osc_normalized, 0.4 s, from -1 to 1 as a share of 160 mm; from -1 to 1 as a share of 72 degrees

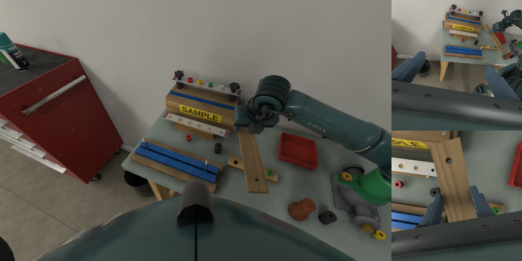R 469 -166 154, 37 -3 -93, -5 -100 1, 49. L 165 390 468, 70 -47 -54, -53 -85 5, 110. Base. Head 0 49. Camera 108 0 557, 66 0 -75, 0 -100 0

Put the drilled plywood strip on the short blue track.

[-0.034, 0.564, -0.002, 0.003, 0.002, 0.239, 0.28, 0.000, 0.000, 0.000, 0.000, 0.000, 0.000, -1.00, 0.000, 0.000, 0.000, 0.000, 0.000]
